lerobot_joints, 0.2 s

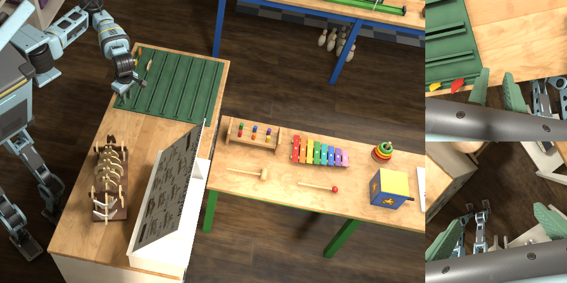R joints -3 131 33 104 127 -84 33, 433 -345 373, 0 0 -100, 0 -100 0, 110. L joints 116 110 -103 134 84 -86 30, 251 474 142, -1 0 -100, 9 -100 0, 22. Torso joints 454. Base. Camera 1212 -321 1567, -31 50 -81, 77 64 9
{"right_j1.pos": -2.6, "right_j2.pos": 131.2, "right_j3.pos": 33.5, "right_j4.pos": 104.4, "right_j5.pos": 127.1, "right_j6.pos": -84.1, "right_j7.pos": 32.8, "right_grip.pos": 100, "left_j1.pos": 116.4, "left_j2.pos": 109.8, "left_j3.pos": -103.0, "left_j4.pos": 134.0, "left_j5.pos": 83.6, "left_j6.pos": -86.4, "left_j7.pos": 29.7, "left_grip.pos": 20, "t1.pos": 454.2, "forward.pos": 0.0, "left.pos": 0.0, "turn_left.pos": 0.0}

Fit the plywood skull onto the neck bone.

{"right_j1.pos": -2.4, "right_j2.pos": 131.2, "right_j3.pos": 33.5, "right_j4.pos": 104.4, "right_j5.pos": 127.1, "right_j6.pos": -84.3, "right_j7.pos": 32.9, "right_grip.pos": 100, "left_j1.pos": 114.0, "left_j2.pos": 115.8, "left_j3.pos": -101.8, "left_j4.pos": 130.2, "left_j5.pos": 83.3, "left_j6.pos": -84.7, "left_j7.pos": 10.4, "left_grip.pos": 20, "t1.pos": 453.8, "forward.pos": -0.1, "left.pos": 0.1, "turn_left.pos": 0.0}
